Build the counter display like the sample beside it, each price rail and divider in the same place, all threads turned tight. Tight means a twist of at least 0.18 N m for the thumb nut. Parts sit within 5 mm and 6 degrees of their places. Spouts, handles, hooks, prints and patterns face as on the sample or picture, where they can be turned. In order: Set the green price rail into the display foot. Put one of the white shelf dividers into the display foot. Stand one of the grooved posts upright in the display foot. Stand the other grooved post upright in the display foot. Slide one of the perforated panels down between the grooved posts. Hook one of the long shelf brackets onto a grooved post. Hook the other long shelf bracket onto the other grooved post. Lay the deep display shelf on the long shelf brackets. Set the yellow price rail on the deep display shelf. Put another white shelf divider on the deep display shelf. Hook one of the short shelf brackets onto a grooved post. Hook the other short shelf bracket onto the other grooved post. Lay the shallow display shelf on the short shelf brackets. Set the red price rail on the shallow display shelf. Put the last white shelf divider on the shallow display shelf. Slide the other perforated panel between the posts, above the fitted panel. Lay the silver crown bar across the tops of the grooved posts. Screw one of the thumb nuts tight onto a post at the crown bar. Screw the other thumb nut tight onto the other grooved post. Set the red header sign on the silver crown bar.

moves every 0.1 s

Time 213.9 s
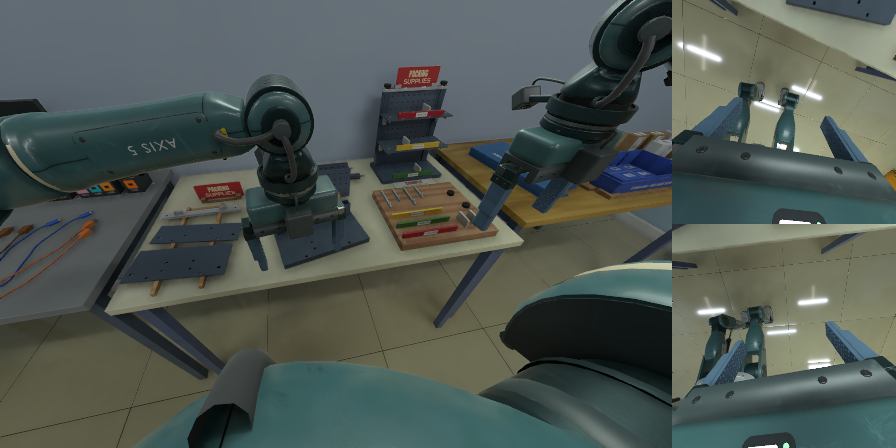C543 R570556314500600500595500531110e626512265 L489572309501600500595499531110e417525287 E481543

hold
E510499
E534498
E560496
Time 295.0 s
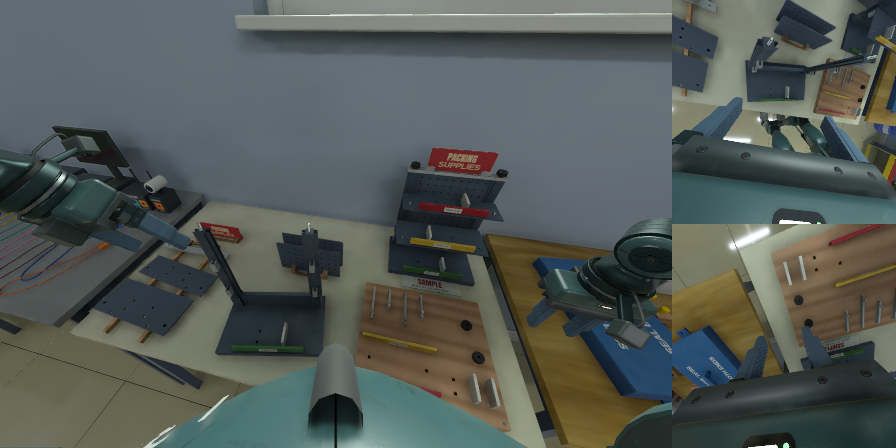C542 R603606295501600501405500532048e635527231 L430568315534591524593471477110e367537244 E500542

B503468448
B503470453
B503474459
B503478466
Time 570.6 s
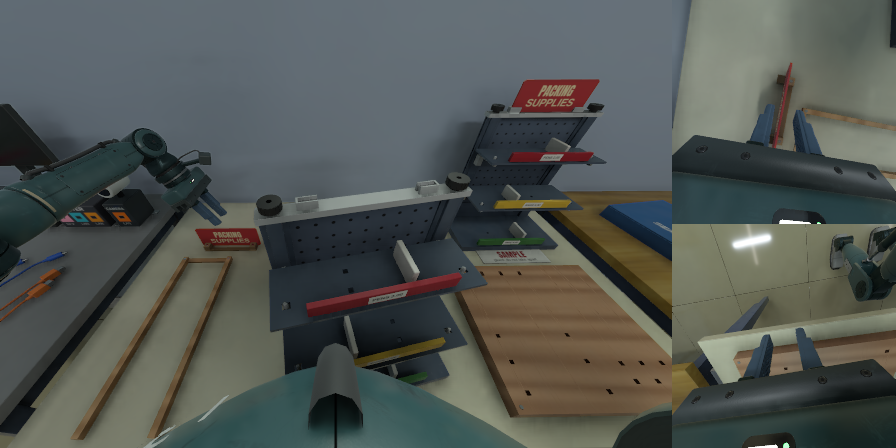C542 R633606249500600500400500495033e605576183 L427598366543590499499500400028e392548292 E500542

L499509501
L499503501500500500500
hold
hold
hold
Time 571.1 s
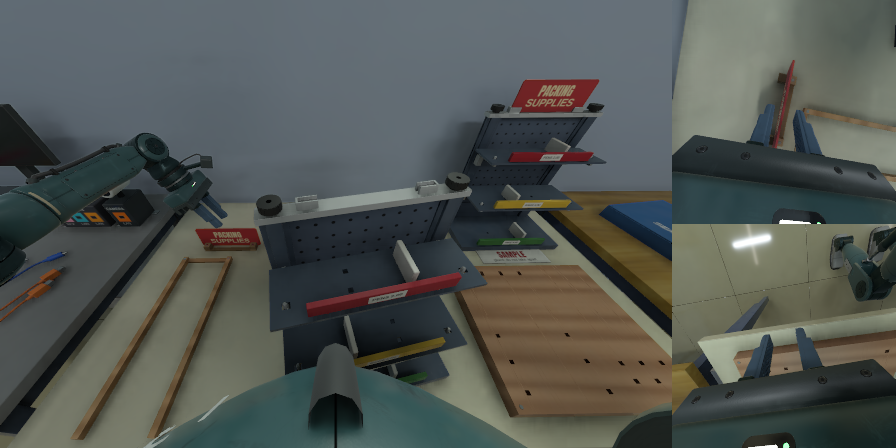C542 R633607249500600500400500495033e605576184 L427600366543590499499499400028e392549292 E500542

L501508500
L501518500
L501524499
L501525500
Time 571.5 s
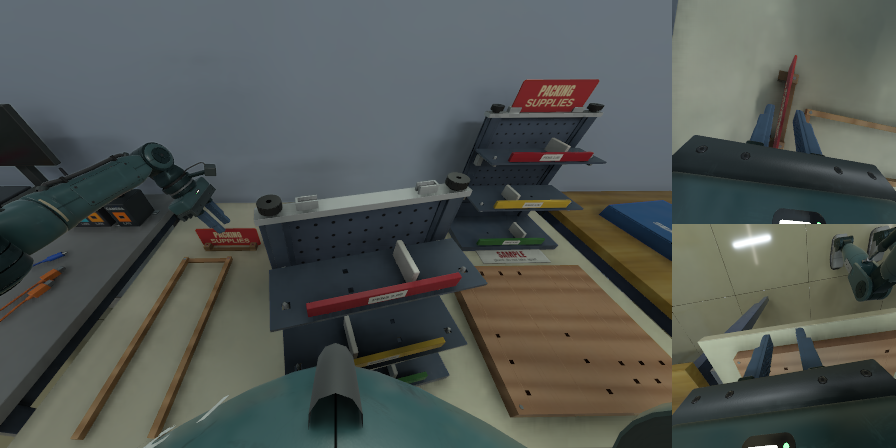C542 R633607249500600500400500495033e605576183 L427606366543590499499499400028e393552292 E500542

L500521500501500500500
L500514500
L500506500
L500502500
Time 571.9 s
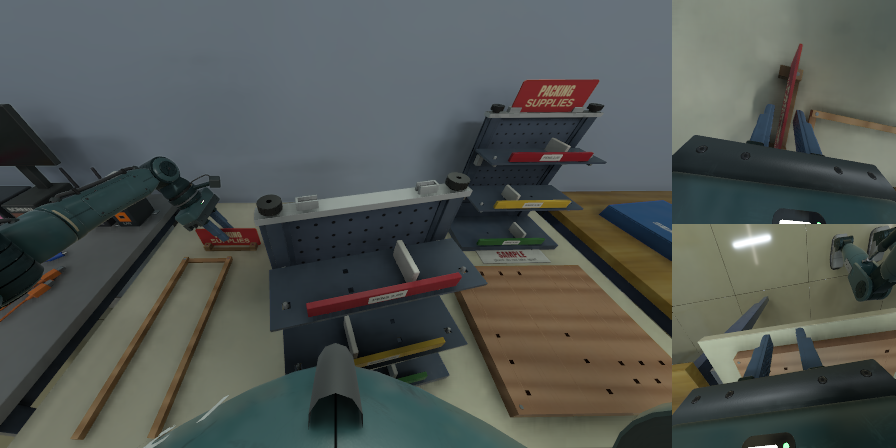C542 R633606249500600500400500495033e605576184 L428613366543590500499500400028e394555292 E500542

hold
L500500500500500500472
hold
hold
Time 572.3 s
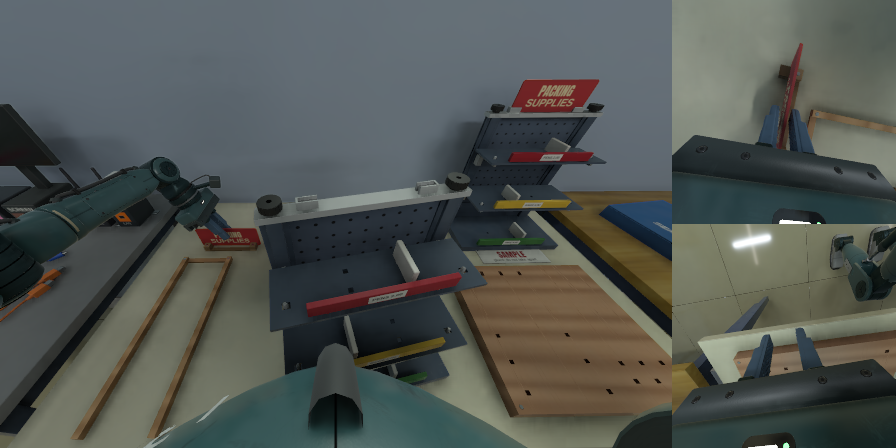C542 R633607249500600500400500495033e605576183 L428613366543590500499500400011e394555292 E500542

hold
hold
hold
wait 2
L500491500
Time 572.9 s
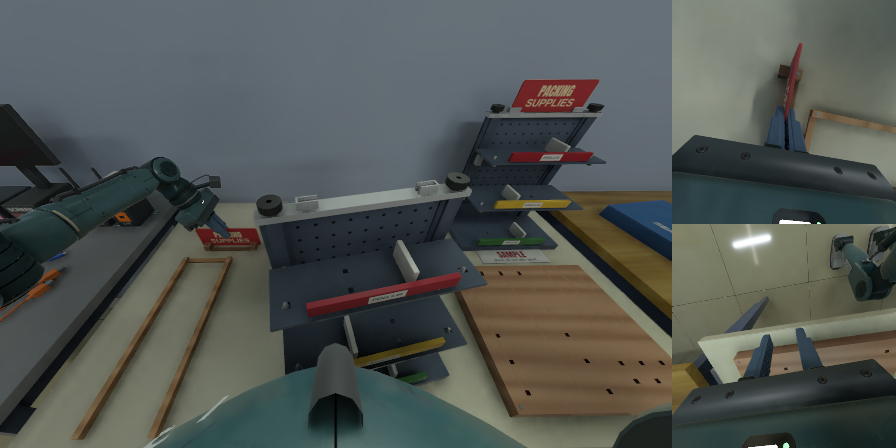C542 R633607249500600500400500495033e605576184 L428613366543590500499500400002e394555292 E500542

L500482500
L501479500
L504480499e497490500
L512478495500499500500e494488497
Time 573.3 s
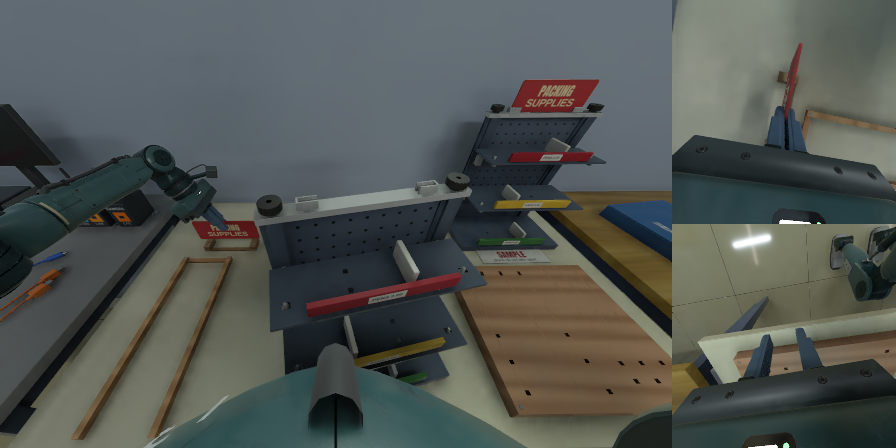C542 R633607249500600500400500495033e605576183 L428605366543590500499500400002e392552291 E500542

L520474492500498501500
L528469490500497500500
L534464489501497500500
L536462488501497500500
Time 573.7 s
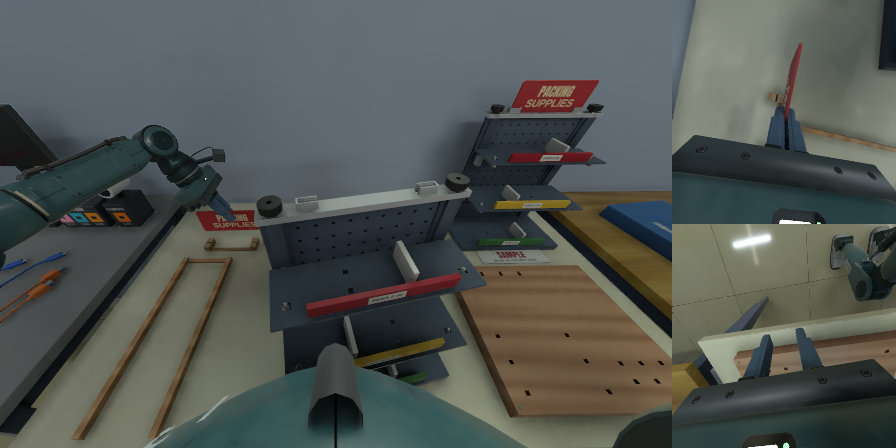C542 R633607249500600500400500495033e605576183 L440592361542591503503502400002e390547290 E500542

L536461487500497500500
L536460489500497500500
L536459490500497500500e507482508
L535459490500497499500e510481509
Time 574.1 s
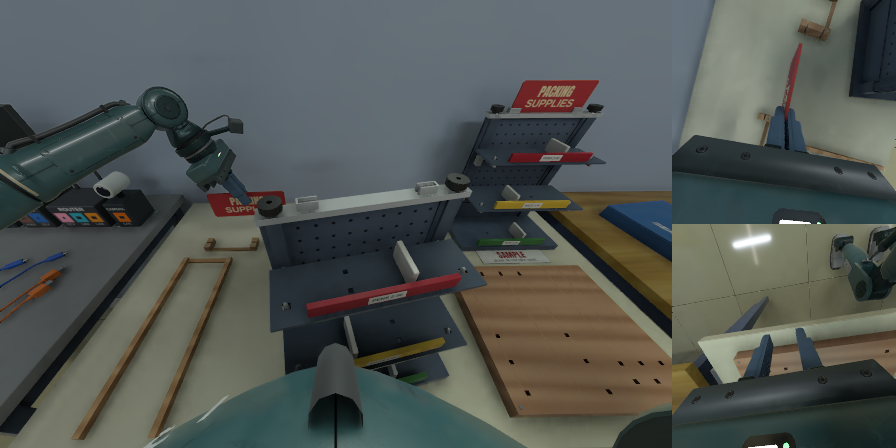C542 R633607249500600500400500495033e605576183 L455574356541591505508502400002e392540292 E500542

L534459490500497499500e512482511
L533459489500497500500e513480510
L534459488500497500500e515480511
L534459486500498500500e517480511
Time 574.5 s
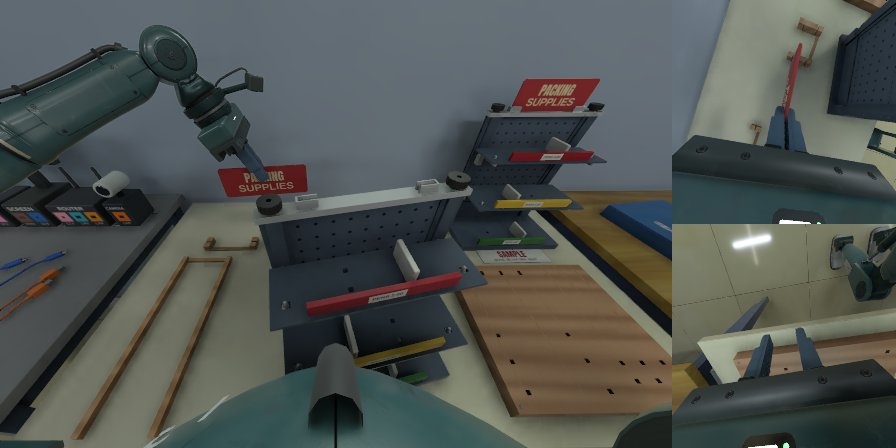C542 R633607249500600500400500495033e605576183 L470556351541591507513502401002e397532297 E500542

L533460485500498500500
L533462482500498500500
L534462479500498499500
L534467474
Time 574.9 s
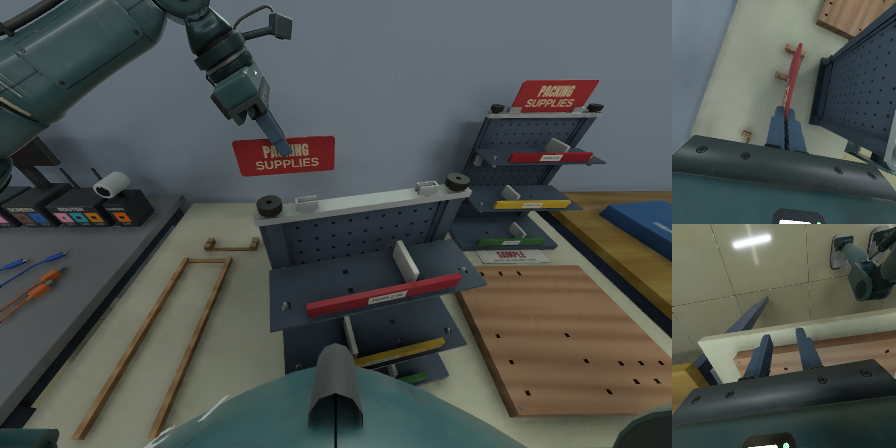C542 R633607249500600500400500495033e605576183 L484539343540591509516502401002e406523301 E500542

L534470470499498499500
L533473466e517477502
L532476464
L531480461499499500500
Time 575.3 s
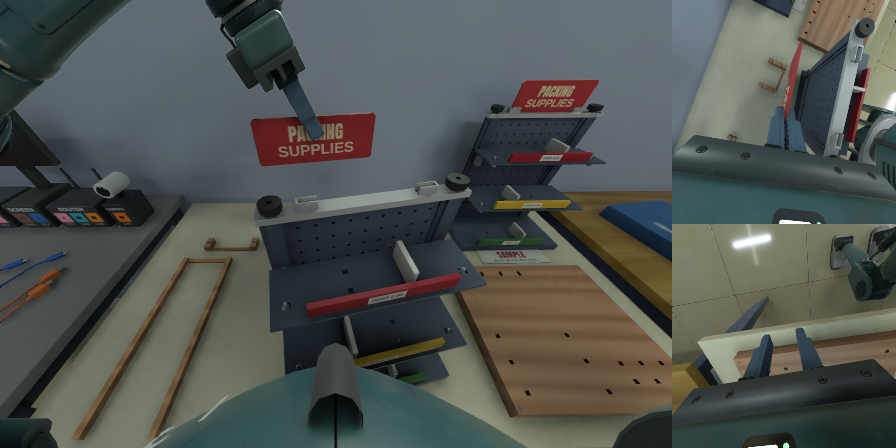C542 R633607249500600500400500495033e605576184 L498527328541591509518502402002e413513302 E500542

L531483460
L528487461
L524491464499500499500e514484498
L517496474
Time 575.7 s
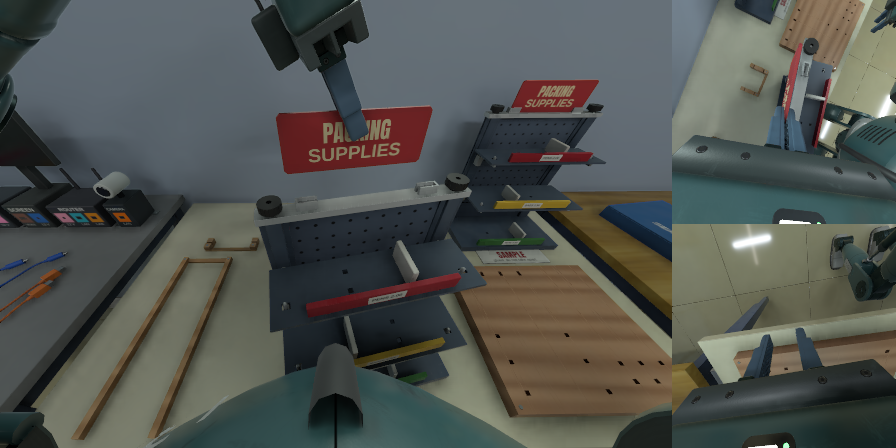C542 R633607249500600500400500495033e605576183 L510522311541591509519501402002e421506301 E500542

L511500483
L505501492
hold
L500500500
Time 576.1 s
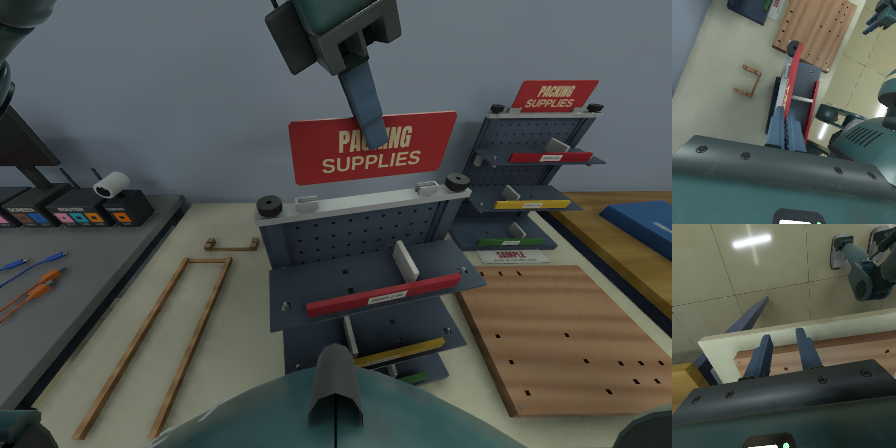C542 R633607249500600500400500495033e605576183 L513522306541591508519500402002e423504301 E500542

hold
hold
L500506500500499500500
L501512500
L501513500
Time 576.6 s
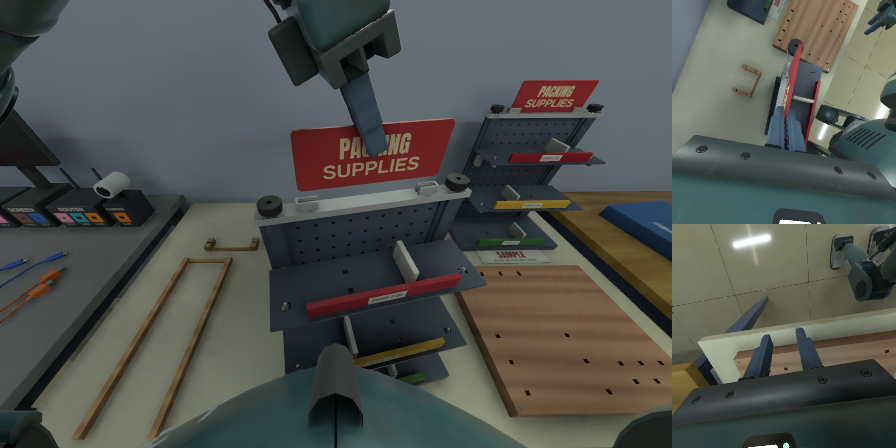C542 R633607249500600500400500495033e605576183 L513524306541591509520500402002e422506302 E500542

L500512500
L500512500
L500512500
L500515500
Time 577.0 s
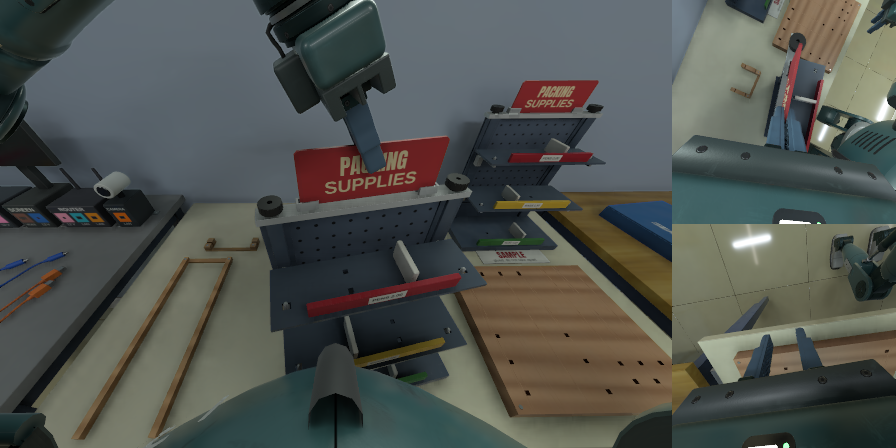C542 R633607249500600500400500495033e605577184 L513529306542590509520500402002e421508303 E500542

L500518501500500501500
L500516501
L500514501
L500508501
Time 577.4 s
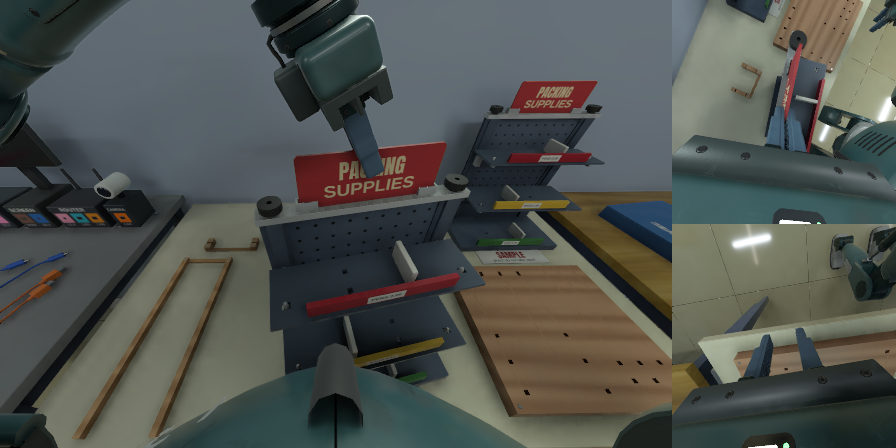C542 R633607249500600500400500495033e605577184 L513530306541590510520501402002e421509303 E500542

L500502501
L500501500
L500501500
hold
hold
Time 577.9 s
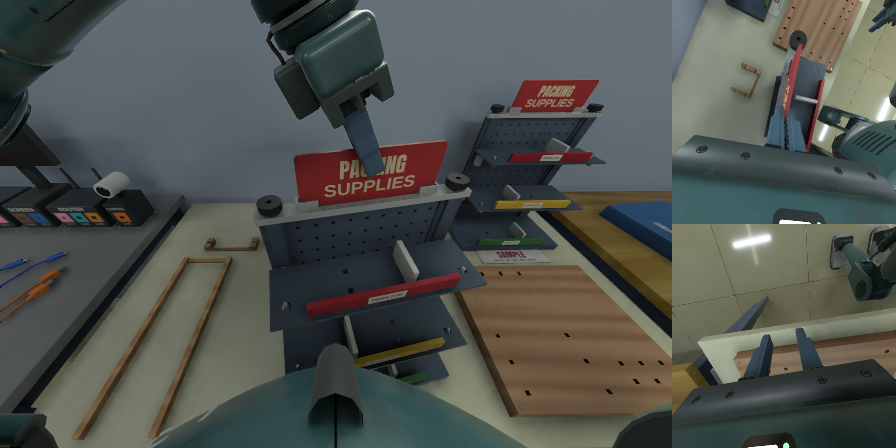C542 R633607249500600500400500495033e605576184 L513529306542590509520501402002e421509303 E500542

L500501500500500500516
hold
hold
hold
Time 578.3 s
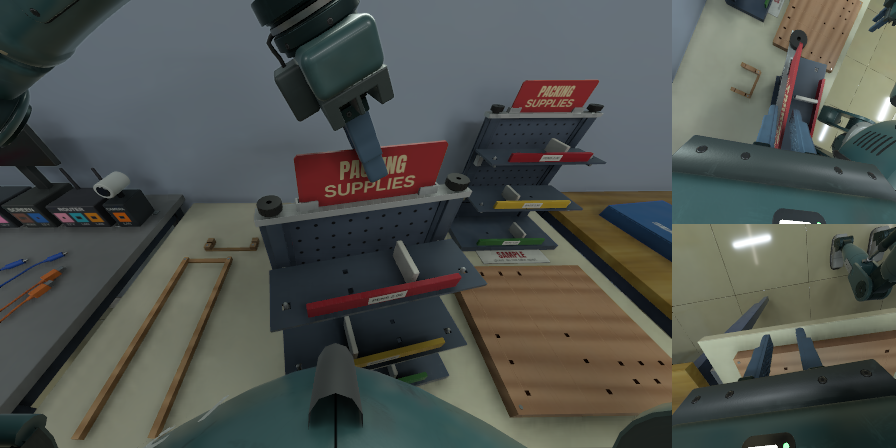C542 R633607249500600500400500495033e605576183 L513530306542590509520501402018e421509303 E500542

hold
hold
L497491499
L493483498
L491478498e497488493
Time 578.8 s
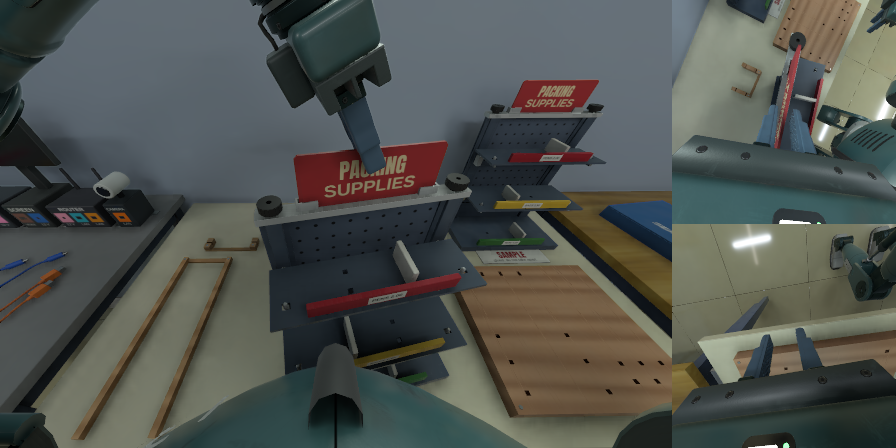C542 R633607249500600500400500495033e605576183 L512526306542590509520501402018e420507302 E500542

L491477497
L489481495
L485488492500500501540
L476493485500500500540
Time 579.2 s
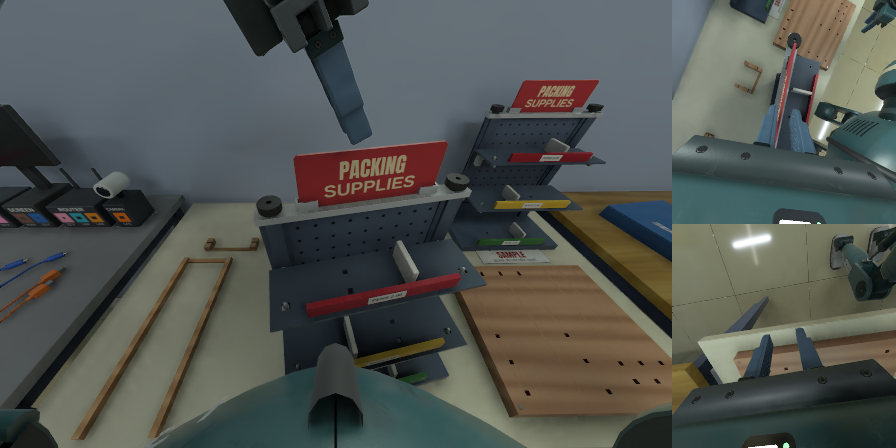C542 R633607249500600500400500495033e605576183 L507518304541591509520501402018e418504299 E500542

L467497478500500500540
L461499475500500500540
L460499475500500500540e465506480
L461499476499500501540
